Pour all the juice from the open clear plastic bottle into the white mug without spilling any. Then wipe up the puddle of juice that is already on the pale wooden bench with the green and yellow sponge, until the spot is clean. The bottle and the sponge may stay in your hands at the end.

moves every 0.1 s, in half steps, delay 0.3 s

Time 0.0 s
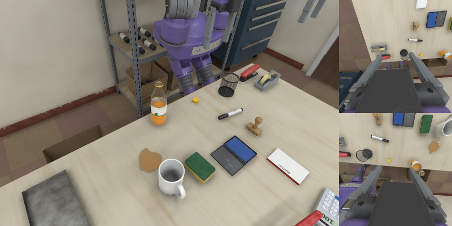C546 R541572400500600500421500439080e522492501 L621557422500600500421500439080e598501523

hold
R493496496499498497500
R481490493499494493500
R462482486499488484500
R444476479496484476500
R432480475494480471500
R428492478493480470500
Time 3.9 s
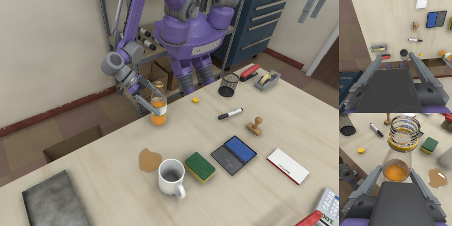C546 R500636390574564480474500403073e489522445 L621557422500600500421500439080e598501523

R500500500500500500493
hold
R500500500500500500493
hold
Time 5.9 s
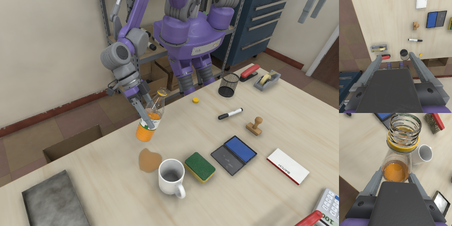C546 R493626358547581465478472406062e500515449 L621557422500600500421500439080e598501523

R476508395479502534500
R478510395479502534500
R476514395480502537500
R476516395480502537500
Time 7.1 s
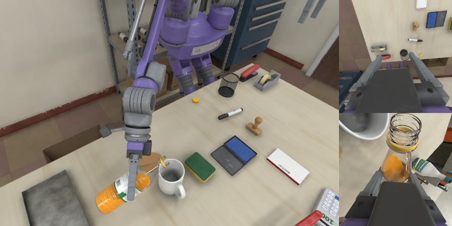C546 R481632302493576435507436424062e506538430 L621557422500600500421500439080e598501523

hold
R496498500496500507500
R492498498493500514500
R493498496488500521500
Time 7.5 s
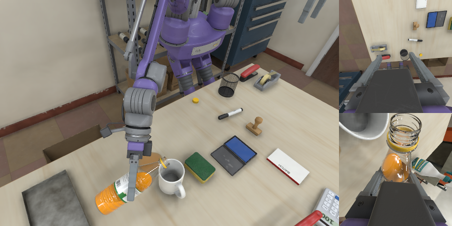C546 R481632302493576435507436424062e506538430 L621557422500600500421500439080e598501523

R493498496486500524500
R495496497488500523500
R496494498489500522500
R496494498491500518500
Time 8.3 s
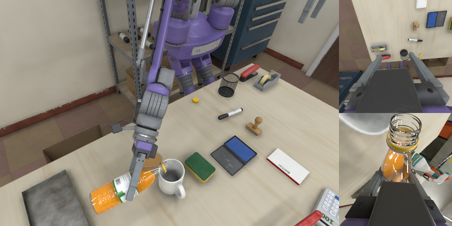C546 R478631301475562426525430433062e510538430 L621557422500600500421500439080e598501523

R499494502496500507500
R499494502496500507500
R500494500496500507500
R500494500497500505500
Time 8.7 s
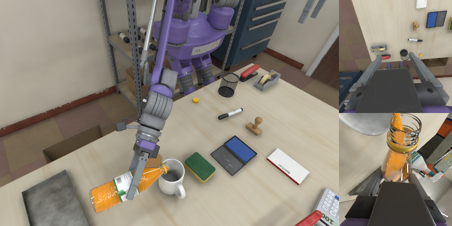C546 R478630300471557423530429436062e511538430 L621557422500600500421500439080e598501523

R500496500498500504500
R500496500498500504500
R500496500497500505500
R502496501
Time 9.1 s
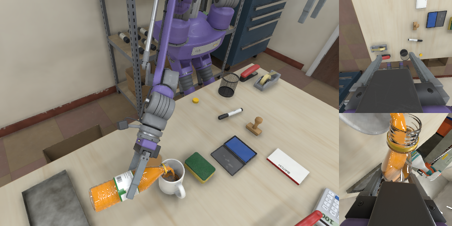C546 R478629300468554422533429437062e512538430 L621557422500600500421500439080e598501523

R502496501498500504500
hold
R499496502498500504500
hold
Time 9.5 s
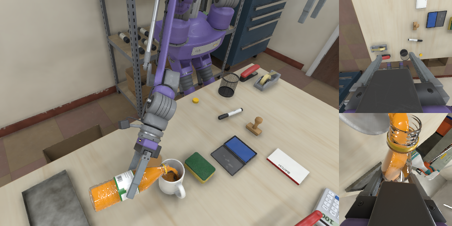C546 R478628300467552421535430438062e512538430 L621557422500600500421500439080e598501523

R500496500498500504500
hold
R502498501497500501500
R500498500497500501500
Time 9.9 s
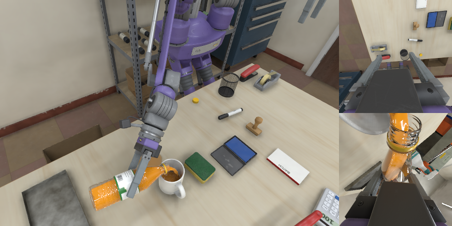C546 R478628301466551421536430439061e512538430 L621557422500600500421500439080e598501523

R500498500498500504500
R499496502
R501496503499500502500
R499498502499500502500
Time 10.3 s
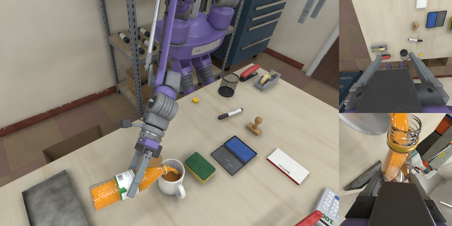C546 R478628300465549420537429440061e513538430 L621557422500600500421500439080e598501523

R500498500498500504500
hold
R502498501498500504500
R500496500
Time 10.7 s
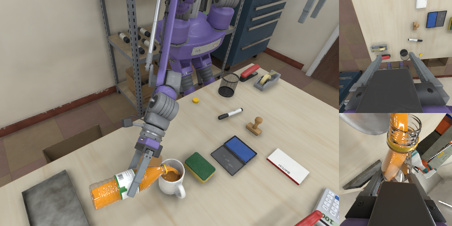C546 R478627301464548420539430441061e513538430 L621557422500600500421500439080e598501523

R500496500498500504500
hold
R502498501498500504500
R502496501
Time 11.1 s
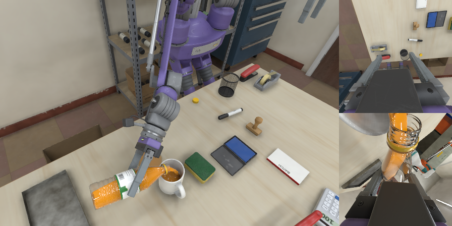C546 R478627300463546419541430441061e513538430 L621557422500600500421500439080e598501523

R502496501498500504500
R500494500
R500494500496500503500
R500494500496500503500
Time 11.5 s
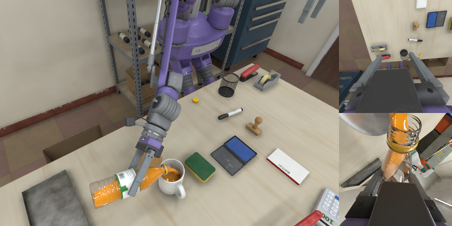C546 R478626301462545419542430442061e514538430 L621557422500600500421500439080e598501523

R502494501498500504500
R502494501497500505500
R502494501497500505500
R502492501497500505500
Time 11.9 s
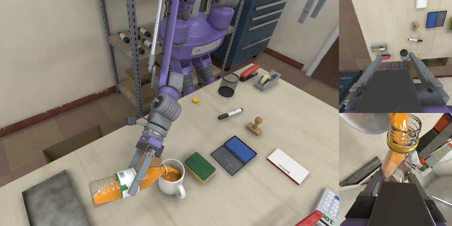C546 R478625301461542418544430443061e514538430 L621557422500600500421500439080e598501523

R502492501496500507500
R504492502496500507500
R504490502496500509500
R501486503495502511500
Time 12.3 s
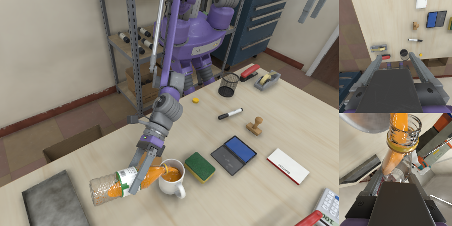C546 R478624301459539417547431445061e514538430 L621557422500600500421500439080e598501523

R501486503495502511500
R504484502492500512500
R505482503490500515500
R507480504492500516500
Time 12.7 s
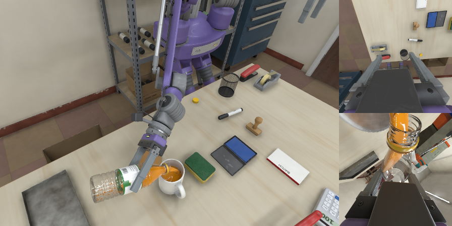C546 R479622301456533416551433447061e516538430 L621557422500600500421500439080e598501523

R509480504492500516500
R509482504490500515500
R507484504491500513500
R504490502496500509500
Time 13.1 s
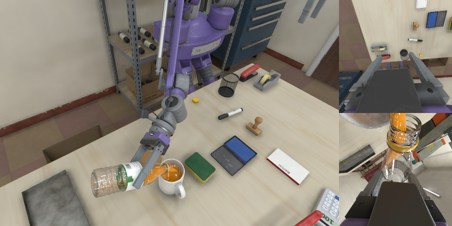C546 R480618302454523415559436451061e517539429 L621557422500600500421500439080e598501523

R502496501
R502498501499500502500
hold
hold
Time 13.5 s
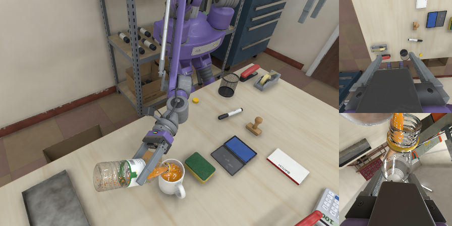C546 R481615302452515414564439454061e518540429 L621557422500600500421500439080e598501523

hold
hold
hold
hold
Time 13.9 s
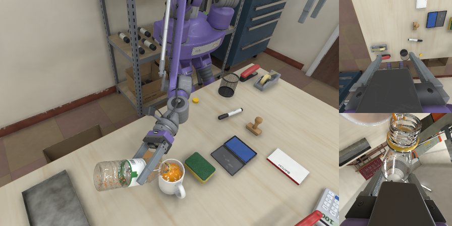C546 R482615303452515414564439454061e518540429 L621557422500600500421500439080e598501523

hold
hold
hold
hold
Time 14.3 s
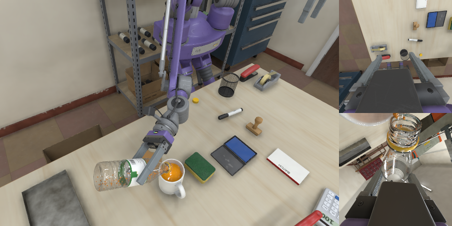C546 R482615302452515414564439454061e518540429 L621557422500600500421500439080e598501523

hold
hold
hold
hold
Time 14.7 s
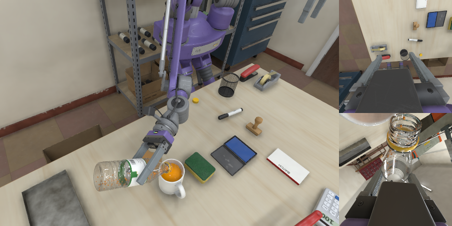C546 R482615303452515414564439454061e518540429 L621557422500600500421500439080e598501523

hold
R496508498503500495500
R493516496506500487500
R489526495513500478500
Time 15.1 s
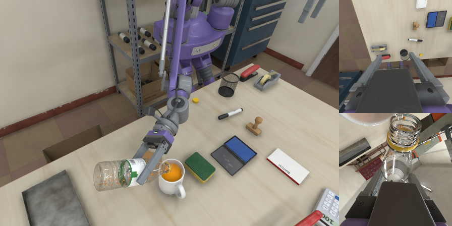C546 R482615303452515414564439454061e518540429 L621557422500600500421500439080e598501523

R487534494517500470500
R487538494519500467500
R491538496520500465500
R493536496520500465500
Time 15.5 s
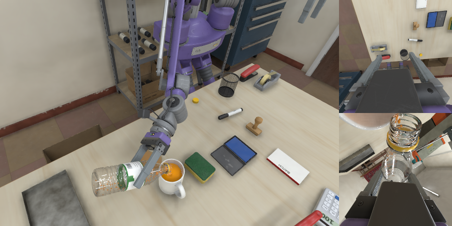C546 R480619302454526415556434450061e517539429 L621557422500600500421500439080e598501523

R496532498518500464500
R500528500518500464500
R502524501520498465500
R505518503520498465500
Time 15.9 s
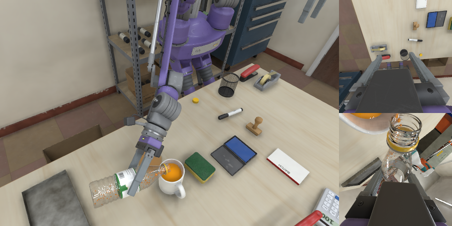C546 R478627301463548420539430440061e514538430 L621557422500600500421500439080e598501523

R506512505518500464500
R511506510518500464500
R513500520520500465500
R517492546520498465500
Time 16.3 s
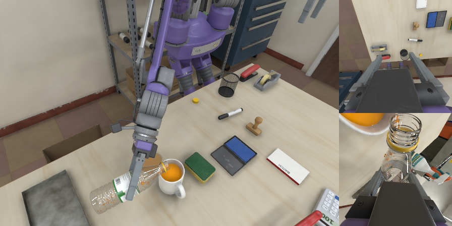C546 R478631301478566428521431431061e510537430 L621557422500600500421500439080e598501523

R522486573520498465500
R521484593520498465500
R523484603520498465500
R522486605520498465500
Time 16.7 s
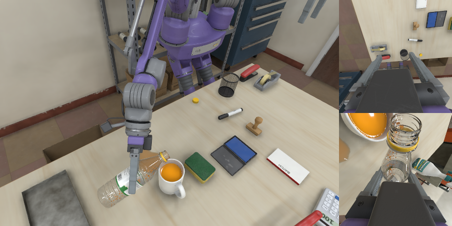C546 R482631308497578438504438422061e506534432 L621557422500600500421500439080e598501523

R522488605520498465500
R524492605522498464500
R523494607522498464500
R521496606521498466500
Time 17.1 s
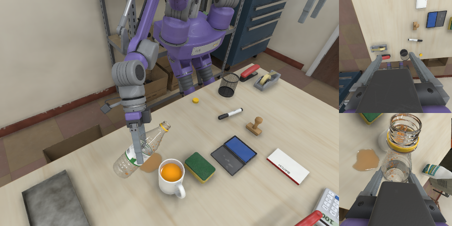C546 R487628329519584449490449414061e504523440 L621557422500600500421500439080e598501523

R524498605521498466500
R524500605521498466500
R521502606521500466500
R521506606521498466500
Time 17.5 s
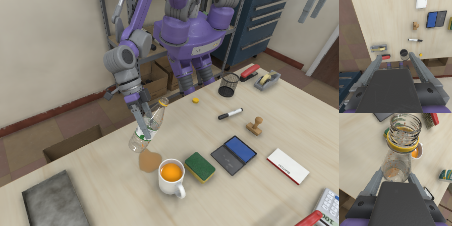C546 R492626352541582461480466408061e502516447 L621557422500600500421500439080e598501523

R521510606521498466500
R519518601521498466500
R517528591520498469500
R511542559512498481500
